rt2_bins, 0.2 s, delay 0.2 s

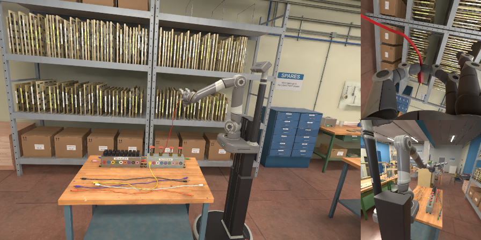R 460 -288 655, 10 -98 -20, 13 -19 97, 0, tips 0 -13 159, 30 95 177, 0 9 161, -30 94 177. Base. Camera 830 1588 925, -18 -95 -24, -98 16 8

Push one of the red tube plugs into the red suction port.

0 164 122 136 127 124 147 255 128 128 128 128 128 128 128 128 128 128 128 128 128 128 128
